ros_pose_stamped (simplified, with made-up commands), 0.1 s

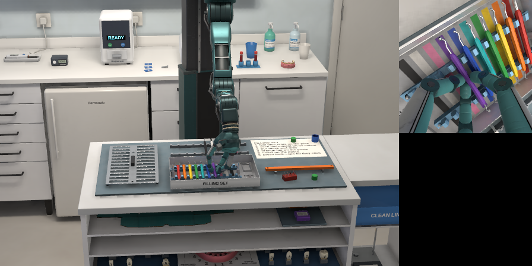R 607 -180 37, -7 -33 -94, -95 -27 17, 7, tips 0 -9 152, 14 8 154, -8 5 152. Base. Camera 2624 -856 1139, -87 26 -41, 29 96 0
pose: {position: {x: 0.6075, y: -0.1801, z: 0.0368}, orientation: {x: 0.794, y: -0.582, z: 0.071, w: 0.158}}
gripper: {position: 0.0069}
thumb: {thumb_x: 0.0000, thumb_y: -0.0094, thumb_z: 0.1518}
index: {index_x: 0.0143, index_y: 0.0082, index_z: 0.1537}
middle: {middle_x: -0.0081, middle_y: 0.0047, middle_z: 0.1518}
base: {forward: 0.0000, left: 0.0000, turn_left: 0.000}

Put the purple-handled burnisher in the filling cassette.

pose: {position: {x: 0.6074, y: -0.1800, z: 0.0369}, orientation: {x: 0.794, y: -0.582, z: 0.071, w: 0.158}}
gripper: {position: 0.0068}
thumb: {thumb_x: 0.0000, thumb_y: -0.0103, thumb_z: 0.1518}
index: {index_x: 0.0144, index_y: 0.0083, index_z: 0.1538}
middle: {middle_x: -0.0076, middle_y: 0.0047, middle_z: 0.1523}
base: {forward: -0.0001, left: 0.0000, turn_left: 0.000}
